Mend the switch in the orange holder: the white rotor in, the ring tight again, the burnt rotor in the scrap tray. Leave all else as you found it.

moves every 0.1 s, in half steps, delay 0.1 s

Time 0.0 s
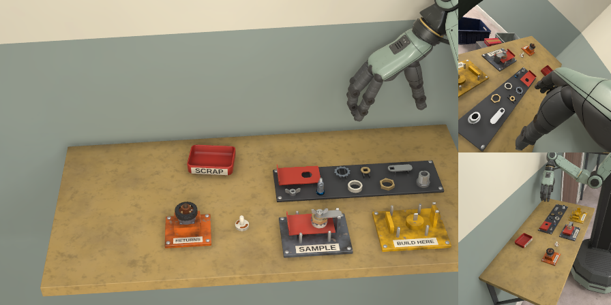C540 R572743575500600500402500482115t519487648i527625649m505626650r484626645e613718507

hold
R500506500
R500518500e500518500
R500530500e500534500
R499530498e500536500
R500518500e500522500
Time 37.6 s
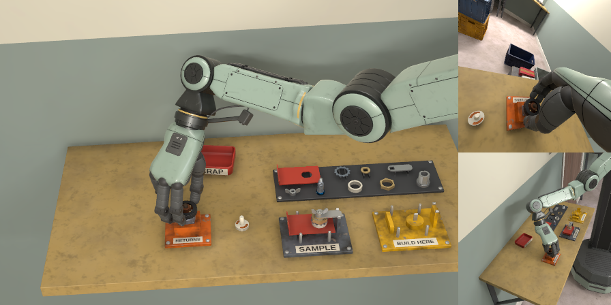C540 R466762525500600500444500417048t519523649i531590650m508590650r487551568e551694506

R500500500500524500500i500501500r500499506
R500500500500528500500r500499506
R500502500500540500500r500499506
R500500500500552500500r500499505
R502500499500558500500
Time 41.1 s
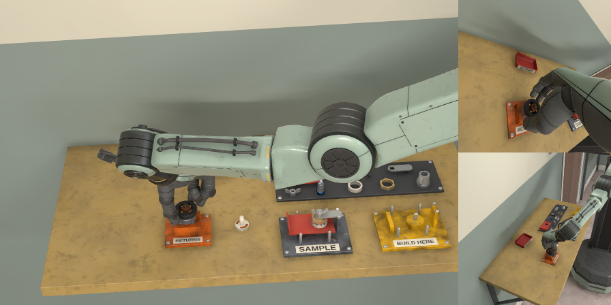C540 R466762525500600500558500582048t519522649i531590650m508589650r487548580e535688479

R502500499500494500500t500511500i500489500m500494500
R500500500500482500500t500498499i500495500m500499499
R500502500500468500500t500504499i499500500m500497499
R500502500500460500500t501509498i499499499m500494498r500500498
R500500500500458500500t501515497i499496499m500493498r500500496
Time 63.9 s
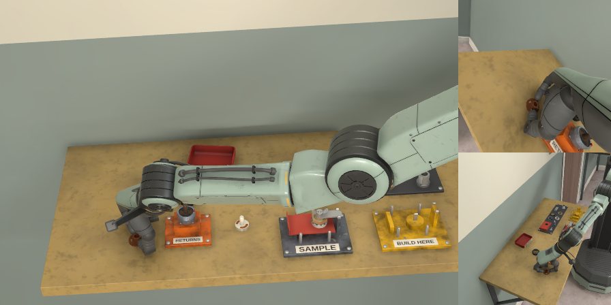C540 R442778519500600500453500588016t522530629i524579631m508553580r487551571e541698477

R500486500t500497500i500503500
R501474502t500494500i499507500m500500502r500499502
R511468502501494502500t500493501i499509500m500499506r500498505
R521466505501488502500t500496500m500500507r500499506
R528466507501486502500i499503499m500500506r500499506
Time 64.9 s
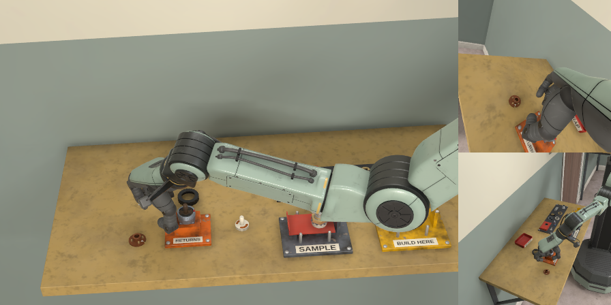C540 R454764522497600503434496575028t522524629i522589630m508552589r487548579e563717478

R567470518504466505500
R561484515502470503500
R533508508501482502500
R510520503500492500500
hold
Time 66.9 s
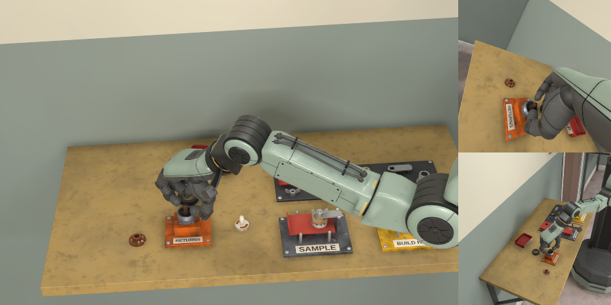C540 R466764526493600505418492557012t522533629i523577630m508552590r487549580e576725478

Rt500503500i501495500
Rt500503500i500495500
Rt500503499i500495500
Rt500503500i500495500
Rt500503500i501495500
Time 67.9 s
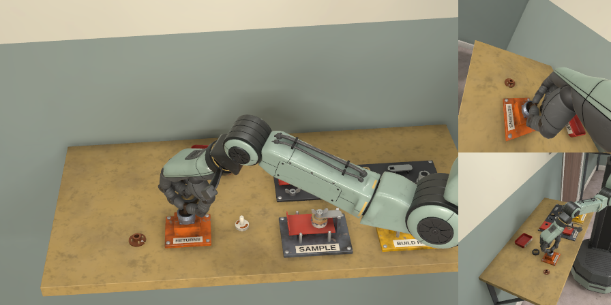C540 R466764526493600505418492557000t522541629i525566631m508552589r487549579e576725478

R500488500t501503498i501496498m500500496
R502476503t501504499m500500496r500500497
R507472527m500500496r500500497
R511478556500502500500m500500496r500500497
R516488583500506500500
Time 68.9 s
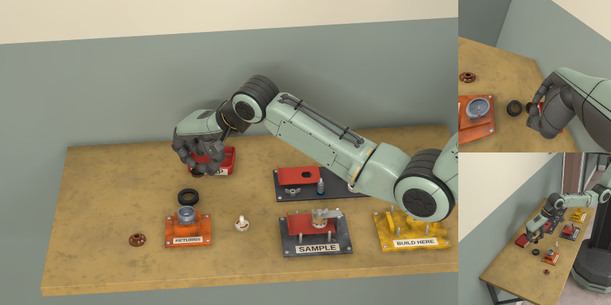C540 R473760557494600504422492563000t522541629i525565630m508553581r487550572e573719494

R521512596503508500500
R519520583500506500500
R512526551500504500500
R504528519
R500518500
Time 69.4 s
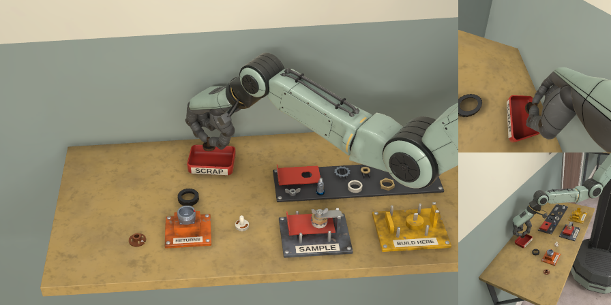C540 R477765578494600504426493567000t522541629i525565630m508553581r487550572e571713503

hold
hold
R500500500
R500502500
R499508496
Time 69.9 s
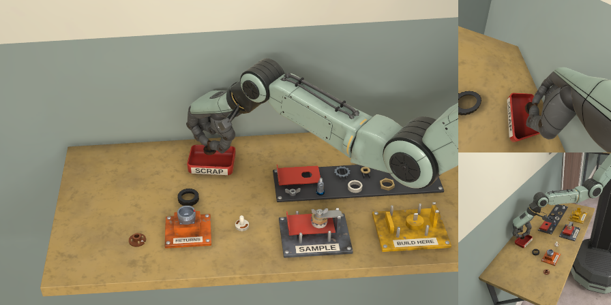C540 R477767578494600505426492567000t522541629i525565630m508553581r487550572e571714503

R500516493498500501500
R498522494
R499526498
R500524500
R502522499
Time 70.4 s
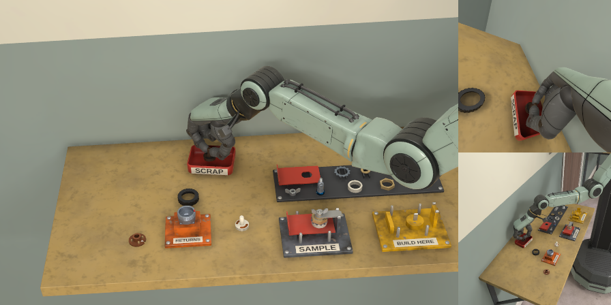C540 R476772577494600504426492567000t522541629i525565630m508553581r487550572e571714502

hold
R500504500
R500500500
hold
Rt501503499i500497499
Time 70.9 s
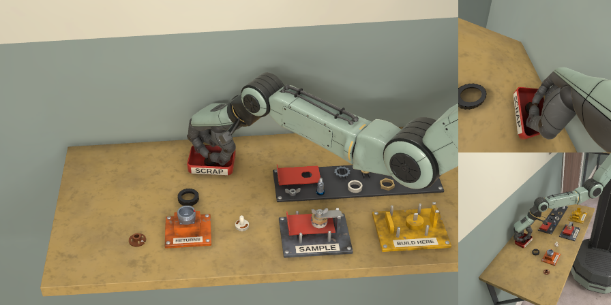C540 R477774577494600504426492567000t522541629i525565630m508553581r487550572e571714502

Rt500501500i500499500
Rt500499500i500501500
hold
Rt500499500
Rt500499500i500501500
R500498500t500497500i500503500
R500488500t500494501i499508500m500500502r500500502
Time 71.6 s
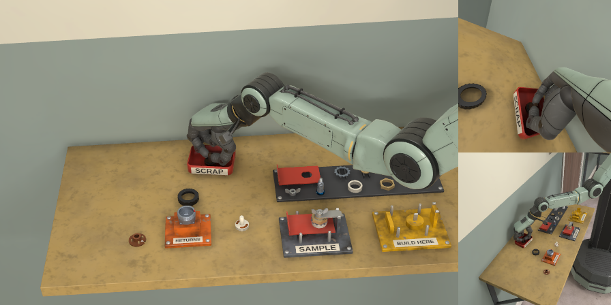C540 R477774577494600504426492567002t522539629i525567631m508552581r487550572e571714502

R499474498t500496500i499508500m500500505r500499505
R504458485500494500500t500499500i499505500m500500507r500499506
R511446467500484500500t500502499m500500506r500499505
R520464439499474498500t500503500r500500503
R528492413500466500500m500500502r500500502
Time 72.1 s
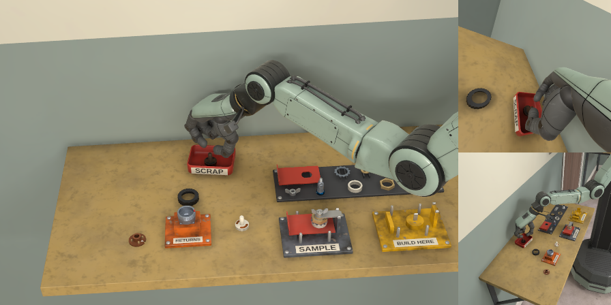C540 R478765572493600504421492561008t522537629i524575631m508552588r487548578e573716500

R533510399500460500500
R532512398500458500500
R532512398499458498500
R533514399499458498500
R529514404497464500500
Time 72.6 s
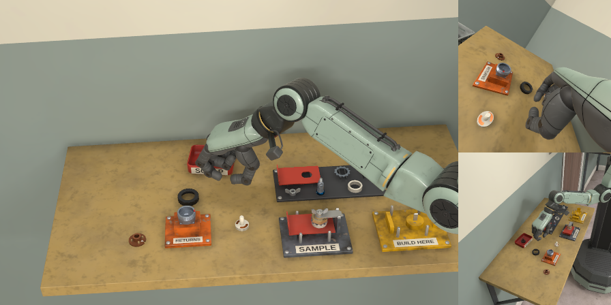C540 R487766545492600503404492528006t522538629i524575631m508552589r487548579e586727488

R528512413497472500500
R520508433498480501500
R512506459498488501500
R506504481
hold
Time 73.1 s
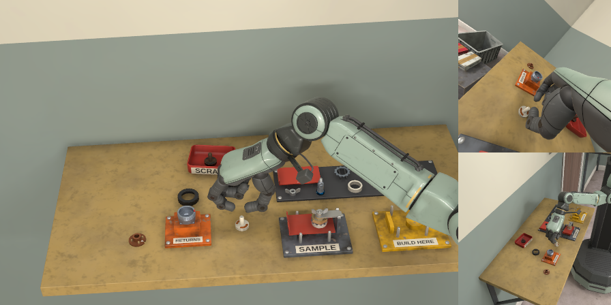C540 R493769528491600501401491508006t522538629i524575631m508552589r487548579e596732479

R500500500499500498500
R500500500
Rt500498500i499502500
R500506500
R500512500
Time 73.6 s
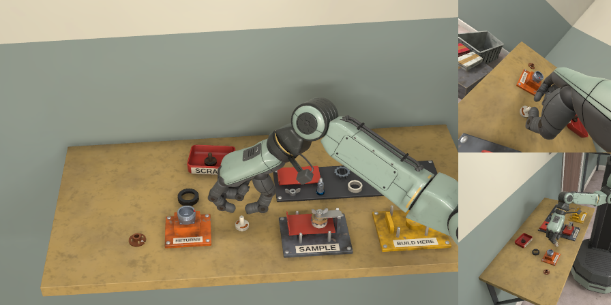C540 R493769527492600501401492508007t522538629i524575631m508552589r487548579e596732479

R500520500
R500526500
R502524499
R502518499
hold
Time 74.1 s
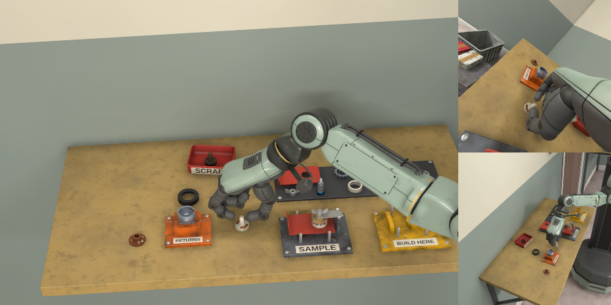C540 R493775527492600501401492508009t522536629i523576631m508552589r487548579e596732478

R500502500
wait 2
Rt500504500i500496500
Rt501506500i501495500
Ri501495500
Rt500503500i501494500
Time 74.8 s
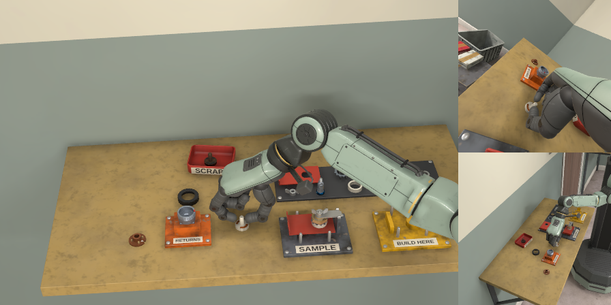C540 R493775527492600501401492508002t523541629i524572631m508552589r487548579e596732478

Ri501495500
Rt499502500i500495500
Rt500498499i500499499
Rt500501498i500498498m500500499r500500499
R500494500t501502498m500500496r500500496
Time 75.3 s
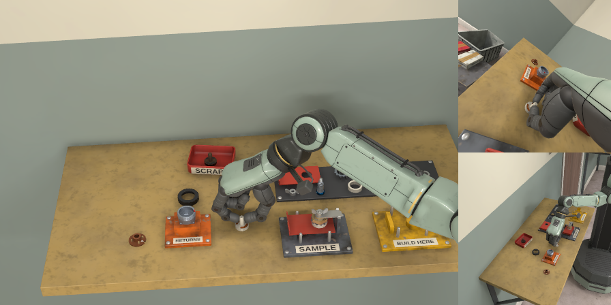C540 R493775527492600501401492508000t522542629i525568631m508552589r487548579e596732478

R500482500500502500500i501497499
R484466499503510500500i500498500m500500496r500500496
R458454496506524498500m500500496r500500497
R436448494509536496500i500498499m500500496r500501497
R424450494512544496500t500503500m500500497r500501497
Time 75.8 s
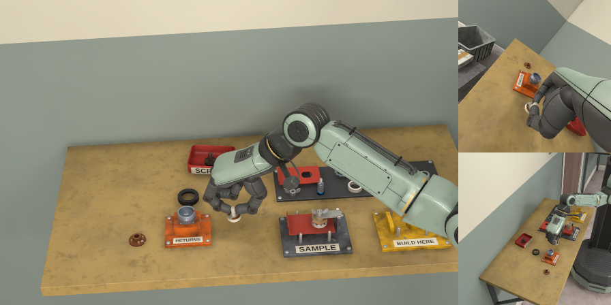C540 R487767527493600505402492520000t522542628i525567631m508552583r487549574e594731478

R419456495514548495500m500501498r500501498
R419464495514546495500
R425476496511540495500
R453500497508526497500
R483520497504514499500
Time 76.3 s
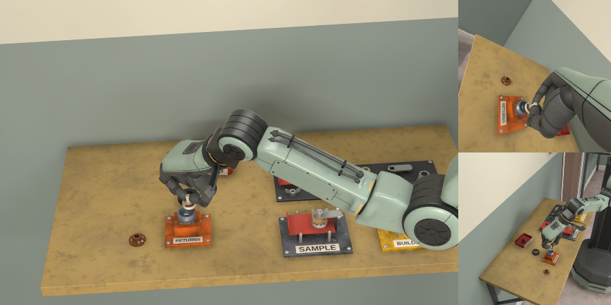C540 R466758526502599517419492558000t522543629i525567630m508553580r487550572e572723477

hold
R503504500
hold
hold
R500504500500512497500
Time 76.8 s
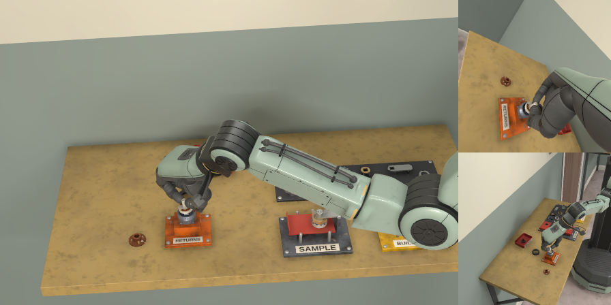C540 R466761526502598517420492559000t522543629i525567630m508553580r487550572e572723476

R503506500501522494500
R502506499499516496500
R499504498
R499504496
R498502497
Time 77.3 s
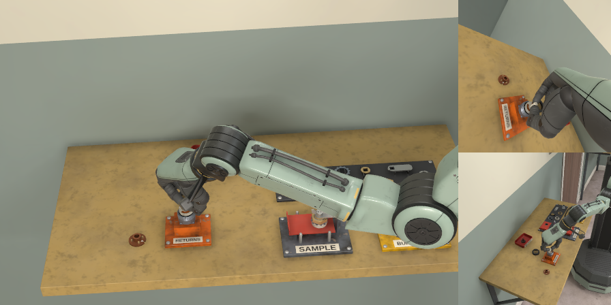C540 R467762526507598516427494568000t522543629i525567630m508553580r487550572e569722476

R499504498497500502500
R501508502495500506500
R505510504488500514500
R506510505481500519500
R505506506487500512500
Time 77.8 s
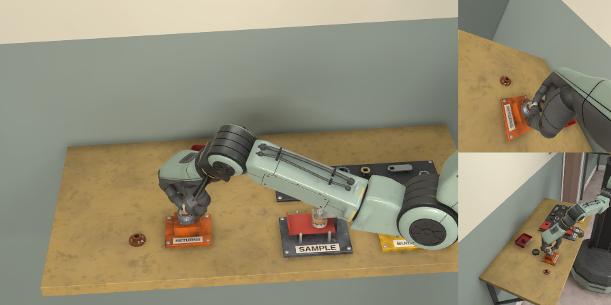C540 R467764526500600510427493568000t522543629i525567630m508553580r487550572e572723476

hold
hold
R500502500500500500500
Rt501503499
R502500499t500501500i500499500
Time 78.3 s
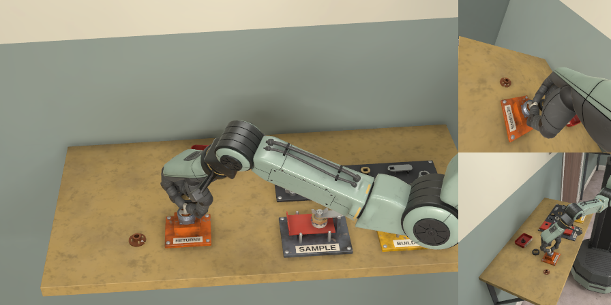C540 R467764526496600505427493568000t522543629i525567630m508553580r487550572e574724477

Rt500499500i500500501
Ri500501500
Rt500499500
Rt500499500i500501499
Rt500498500i500502500
